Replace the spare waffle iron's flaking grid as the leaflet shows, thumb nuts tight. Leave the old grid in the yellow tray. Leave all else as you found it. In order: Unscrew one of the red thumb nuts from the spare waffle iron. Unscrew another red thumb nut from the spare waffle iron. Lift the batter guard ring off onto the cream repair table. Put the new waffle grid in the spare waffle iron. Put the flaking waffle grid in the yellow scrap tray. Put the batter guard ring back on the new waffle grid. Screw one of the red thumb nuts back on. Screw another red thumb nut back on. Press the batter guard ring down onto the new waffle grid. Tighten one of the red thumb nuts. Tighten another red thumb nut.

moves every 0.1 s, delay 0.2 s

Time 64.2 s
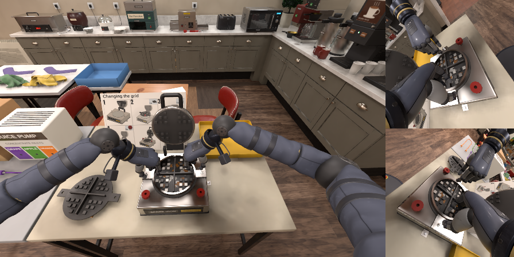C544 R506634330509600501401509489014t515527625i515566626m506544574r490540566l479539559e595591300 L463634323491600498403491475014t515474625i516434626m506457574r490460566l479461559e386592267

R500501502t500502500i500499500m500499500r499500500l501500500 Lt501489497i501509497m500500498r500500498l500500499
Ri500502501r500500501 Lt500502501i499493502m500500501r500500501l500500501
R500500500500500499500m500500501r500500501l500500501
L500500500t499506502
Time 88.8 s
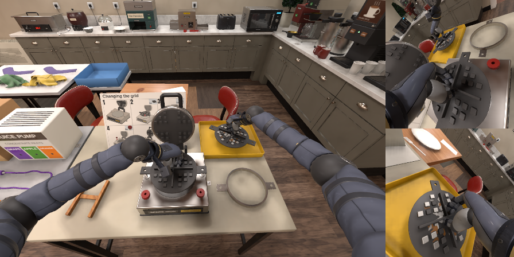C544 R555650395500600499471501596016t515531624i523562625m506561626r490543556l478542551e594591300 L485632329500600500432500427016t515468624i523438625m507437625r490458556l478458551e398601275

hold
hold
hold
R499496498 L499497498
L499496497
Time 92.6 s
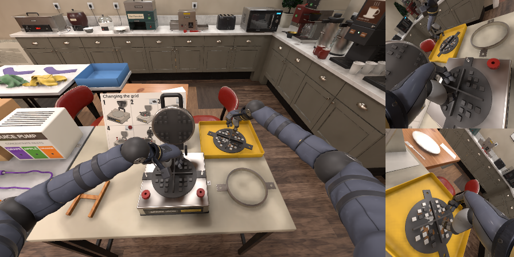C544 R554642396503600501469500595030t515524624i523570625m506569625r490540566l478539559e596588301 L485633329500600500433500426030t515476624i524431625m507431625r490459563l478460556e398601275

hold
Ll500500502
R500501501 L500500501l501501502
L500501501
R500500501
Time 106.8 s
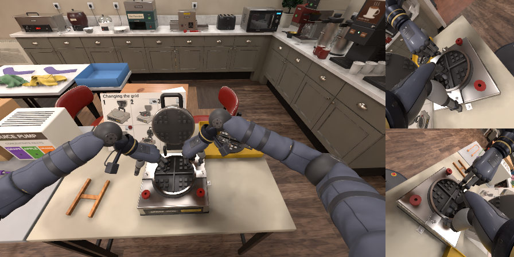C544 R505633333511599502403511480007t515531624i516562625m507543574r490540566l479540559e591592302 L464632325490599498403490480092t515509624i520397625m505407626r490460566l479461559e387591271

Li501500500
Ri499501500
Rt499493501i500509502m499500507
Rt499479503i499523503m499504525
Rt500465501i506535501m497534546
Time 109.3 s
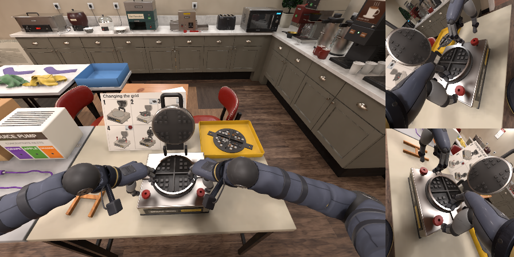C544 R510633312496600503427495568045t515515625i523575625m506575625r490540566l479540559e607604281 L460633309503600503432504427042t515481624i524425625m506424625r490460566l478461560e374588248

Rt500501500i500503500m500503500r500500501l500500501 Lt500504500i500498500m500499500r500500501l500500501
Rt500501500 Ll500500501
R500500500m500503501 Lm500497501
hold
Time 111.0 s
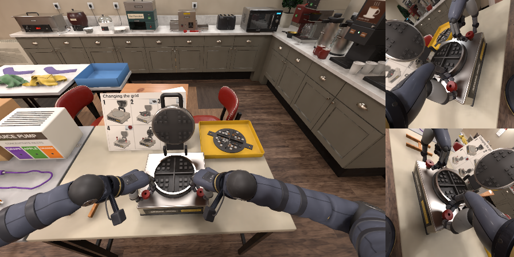C544 R511641309497600503427496568027t515526624i523568625m506567625r490540566l478539560e608607276 L460641307502600503432504426025t515473625i524433626m506433626r490459566l479461560e375590245

Ri500496500 Lt501482495i499508498m500507497r500500497l500500497
Rt500505499i500499500m500497499r500500499 Lt503474492i498509496m499509496l501500497
Rt501515497i499497499m500492498r500500497l501500498 Li498510496r500500497
R501498500t501515496i499497499 L500498500i498512496m499511496r500500497l501499498
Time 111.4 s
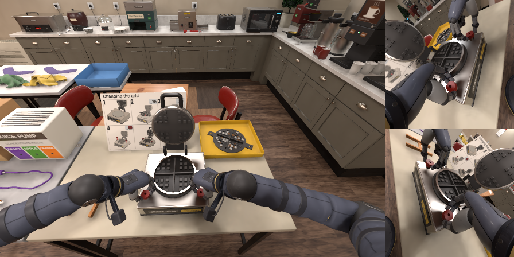C544 R511641309497600503427496568026t515525624i524565625m506567625r490540566l478539560e608607276 L460641307502600503432504426022t515472624i524435626m507435625r490459564l478461558e375590245

R500488500t501512497m500494498r500500497l501500497 L500487500i498513496l501500498
R500477502t501513496i499494498m499493497r500500497e499490512 L499477503r500500497l500500498
R501475513t501514496i499493498m499492497l501500498 L497475513m500510496r500500497l500500498
R503479527t501515496i499492498r500500497l500500498 L495480526
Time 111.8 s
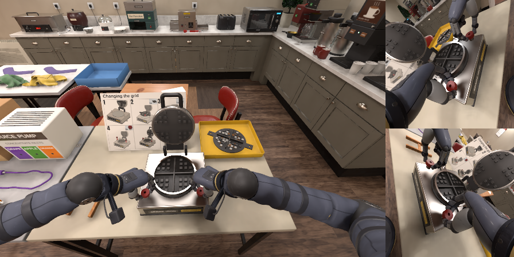C544 R511638309497600503427496568022t516529624i523566625m507566625r490540563l479539557e608607277 L460638307502600503432504426021t515471624i524435625m506436625r490460561l479460555e374590245

R504488540m500492497l500500498 L493488539r500499497l500499498
R505495546t501516495r500500497l500500498 L491495545
R504501534t501517495m500491497r500501497l500501498 L493501533
R502505517t501519494i499491497m500490496l500501498 L496505517t502477492r500499499l500499499
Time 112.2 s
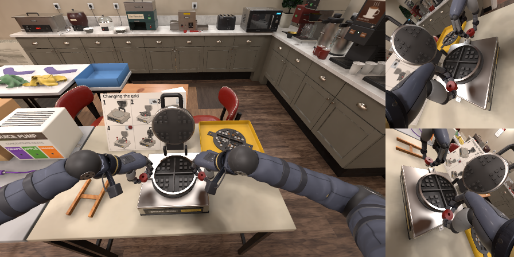C544 R512631323497600503427496568022t516529624i523566625m506565625r490540560l479539555e608601284 L457630320502600503432504426021t515471624i524435625m506436625r490459558l479460553e375588252

R501504505t501521493i499490497m500489496r500501498l500501498 L498504505
R500501501r500501498 L500501501
Rl500501499 L500501500501500500500r500499499l500499499
hold
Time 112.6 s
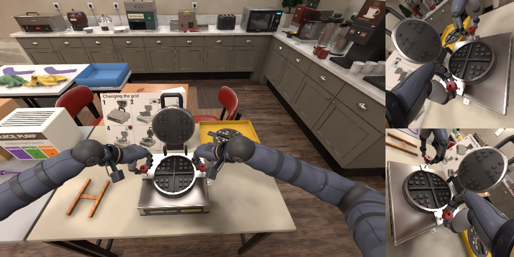C544 R513632330497600503427496568021t515529624i524565625m506565625r490541557l478541552e607600286 L456632327502600503432504427021t515471624i524435625m506436625r490458557l478459552e378589256

Rr499502499l500501499
hold
R501500499
hold
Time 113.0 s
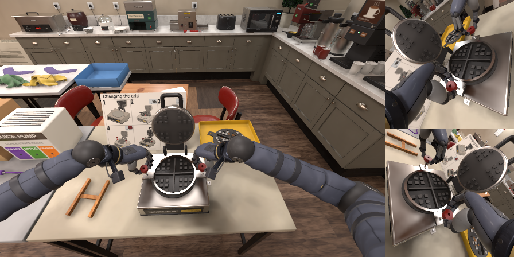C544 R513632330497600503427496568021t515529624i524565625m506565625r490542556l478542551e606600285 L456632327502600503432504427021t515471624i524435625m506436625r490457556l478458551e378590256

hold
R500501499 L500500499
R500502499 L500501499
R500503499 L500502499
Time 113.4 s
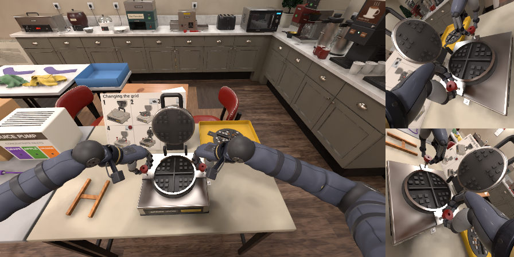C544 R513632330497600503427496568021t515529624i524565625m506565625r490543556l478542551e607600285 L456632327502600503432504427021t515471624i524435625m506436625r490457556l478458551e378590256

R500504500 L500503500
R500504500 L500504500
R500503500 L500504500
R500503500 L500503500
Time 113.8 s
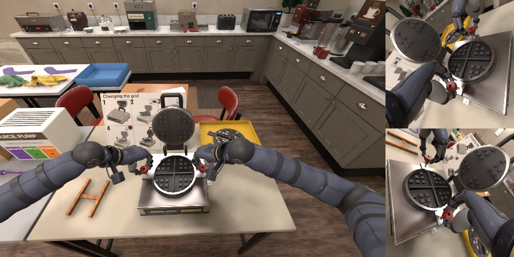C544 R513634330497600503427496568021t515529624i524565625m506565625r490543556l478542551e607600285 L456633327502600503432504427021t515471624i524435625m506436625r490457556l478458551e378590255

L500502500
R500501499
hold
L500500499
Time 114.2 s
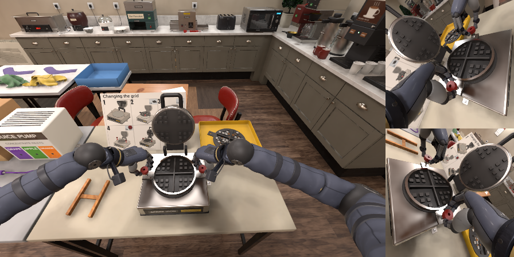C544 R513635330497600503427496568021t515529624i524565625m506565625r490543556l478542551e607601284 L456635327502600503432504427021t515471624i524435625m506436625r490457556l478458551e378590255

hold
hold
hold
R501500499t503520494i498490497
hold
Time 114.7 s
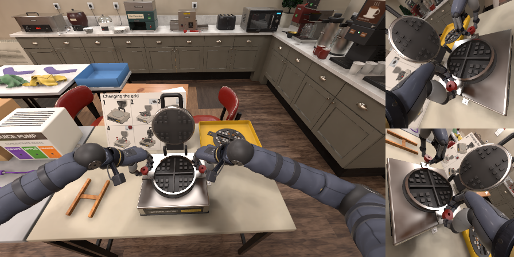C544 R513635330497600503427496568021t515529624i524565625m506565625r490543556l478542551e607601284 L456635327502600503432504427021t515471624i524435625m506435625r490457556l478458551e378590255

hold
hold
R500502499t503525491i498488496m500487495 L499502499t502474490i498515495m500512495
R500504499i498487496 L499504499t502473490i498516495
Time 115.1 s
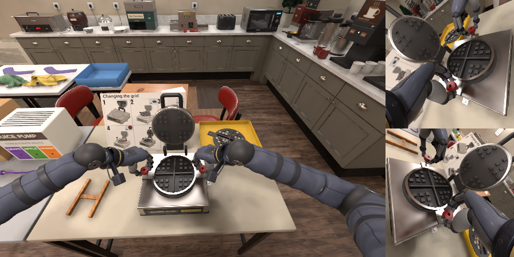C544 R513635330497600503427496568021t515529624i524565625m506565625r490543556l478542551e607601284 L456635327503600503432504427021t515471624i524435625m506435625r490457556l478458551e378590255

R500505499t503526491 L500505499m500513495
R500505499500502500500 L500505499499503500500
R500504499500517500500 L500504499499518500500e498490507
R499501498500533500500m499486494 L499502499500533500500
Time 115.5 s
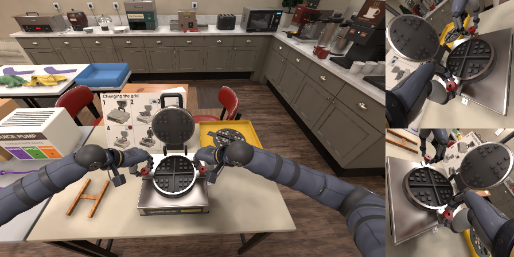C544 R513637330497600503427496568021t515529624i523566625m506565625r490543556l478542551e607601284 L456636327503600503432504427021t515471624i524435625m506435625r490457556l478458551e378591255

R499501498500542500500 L498500499500541500500
R499501499500544500500t503521492i498488496m499488495 L499500499500544499500t503477492i498514496m500512495
R499501501500531499500t501509498i499495499m500495499 L501499499500531499500t501490497i499506498m500505498
R499501503t500499500i500501500m501501500 L503499499t500501500i500499500m500499500
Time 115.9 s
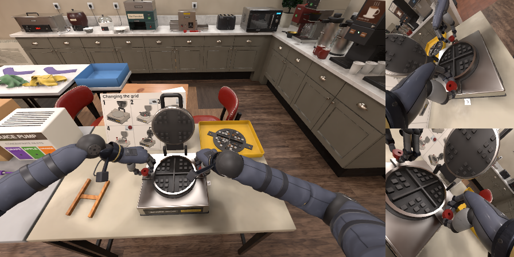C544 R513637330498600504468495595021t515530624i524566625m506565625r490543556l478542551e599610282 L455637327503600501405504469021t514470624i524435625m506435625r490457556l478458551e379588260

R499501506t500499500i500503500m501503500 L508500500t500502500i500498500m500498500
R499501511t501499499i500504500m501504500e498496506 L512500501t500502500i500496500m500497500
R494501512t501499499i500505500m500505500e495497508 L512500508500498500500t501500499i500495500m500495500
R488501511500499500500t502496499i500510500m500509500r500498504l501499503 L510501515499495500500t502504499i500490500m500490500r500500503l501502502
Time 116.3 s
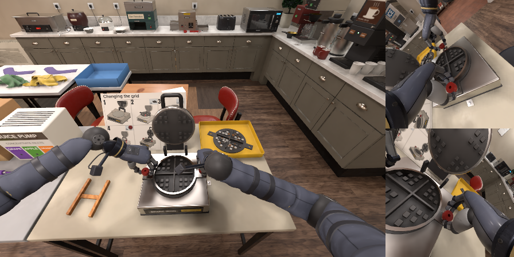C544 R513637332500600504486496599028t514524625i523567625m506566625r489543556l478542551e591614284 L457637328504600501401504487029t513477625i524434625m506434625r490457556l478458551e382589266

R487501514500497501500t503499499i500507500r500499504l500499503 L512501516500494499500t501501499i500492500m500492500r500501504l500501502
R492501518501497501500r500498507l501498506 L517500513500493499500t500497499r500502507l500501504
R500500520501497500500t501504500r500500504l500499503 L520499505500493499500l500501503
R508500520501497500500t499506500r500500504l500500503 L522499497501493499500t503490500r500500504l501502505
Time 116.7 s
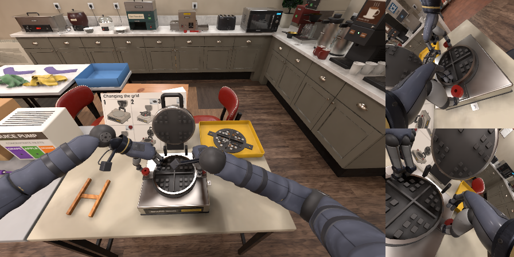C544 R508637336499600504484496599048t516512624i523576625m506575625r490542559l478541553e588613287 L461637332504600500402504480051t514490624i524424625m506424625r490458559l478459553e386590269

R514499513501497500500t496507500r500500502l500500502 L517499489500493500500t507488500r500500502
R519500503t493505500r500500502 L509500483500493500500t511489500r500500502l501501504
R519500492500497500500t491501500r500500502 L497500482500492500500t512495501l500500502
R514501482500496500500t491496500l501500501 L486500484500492500500t509501501r500500502
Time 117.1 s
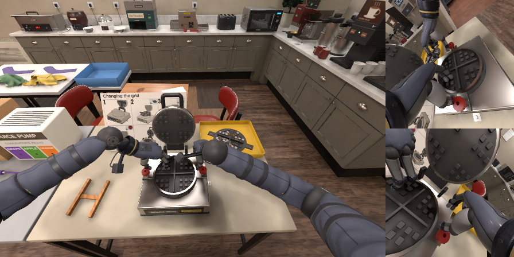C544 R511637342499600504480496598039t521522624i523576625m507576625r490541564l478540557e589611287 L468637331504600501404504471040t509478623i524423625m506424625r490459564l479461558e387591269

R504501479500496500500t494492501r500499501 L481499493500493500500t504504501
R494501482500497500500t499490501 L481500502500493499500t500506501
R488501488500497500500t502492501r500499501l500499501 L486500510500493499500t496506501
R484501493500497500500t505494501 L489501515500493500500t493506501
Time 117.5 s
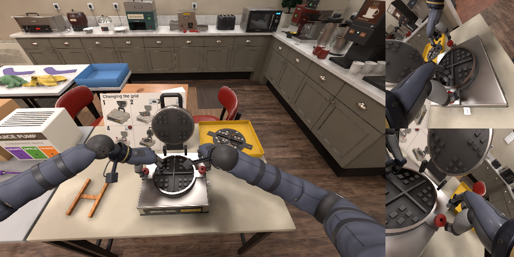C544 R515637336499600504475496597040t509521624i523576625m507576625r490541565l479540559e595611285 L462637327504600501408504461039t521477624i524423625m506424625r490459566l478461559e381590263

R482500500500497500500t507497501 L496500518501493500500t491504500
R483500507500497500500t508500501e489498509 L502500519501493500500t490500499
R489500515500497501500t507504500e493495510 L511500516500493500500t492497499
R496500521500497501500t505506500 L518500512500493500500t495494499
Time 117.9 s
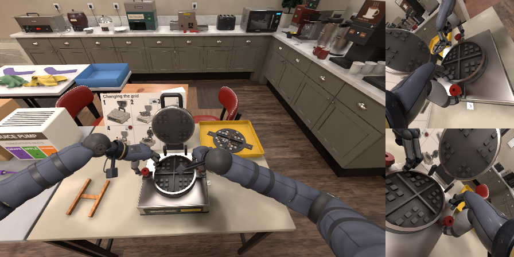C544 R508638334499600504471496596050t511511625i523576625m507576625r490540566l478539559e592612286 L458637332504600502413504451050t517488625i524423625m506424625r490459566l478461559e381590263

R505500519t501507499 L521499504500494500500t499492499
R513499515501498500500t498508499 L519499495500494500500t503491500
R518499505501497500500t495507499 L511499487500493500500t507492500
R520500494500497500500t492502500 L503500481500493500500t510496501
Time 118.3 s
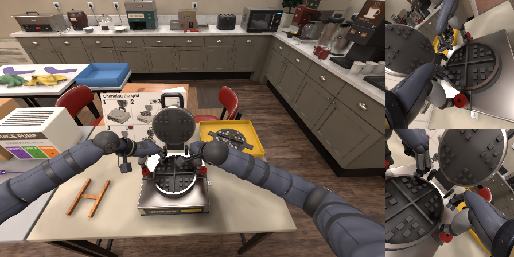C544 R507637340498600504467496594045t523516624i523576625m507576625r490540566l478539560e590610288 L465637336503600502418504443047t505485623i524423625m506424625r490459566l478461559e385592267

R516501485500496500500t491496501 L494501480500493500500t511503501
R509502480500496500500t492490501 L486502484500493500500t511510502
R498502480500496500500t496487501 L481502493500493500500t506515503
R489501484500497499500t499489501 L479502502500492500500t501516502
